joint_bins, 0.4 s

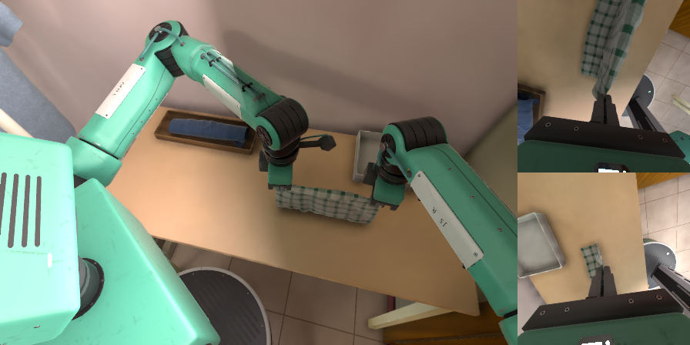R joints 122 37 -113 102 -67 82 -61, 569 -173 184, 1 0 -100, -87 -49 -1, 3. L joints 105 20 -86 112 107 -93 46, 445 1 182, 0 0 -100, -72 -69 0, 2. Torso joints 486. Base. Camera 211 -235 751, 32 44 -84, 75 -66 -6

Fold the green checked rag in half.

124 158 113 174 104 110 143 10 110 105 120 149 106 142 169 0 129 128 128 128
